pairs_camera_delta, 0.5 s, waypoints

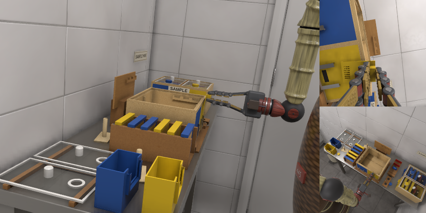R 194 -35 1135, -96 -18 22, 16 -98 -12, 11. Base. Camera 349, 11 -97 -24

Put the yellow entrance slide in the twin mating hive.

position x=-3 y=+11 z=+8 rotation rx=-0.4 ry=+0.6 rz=-0.8 grip=-4
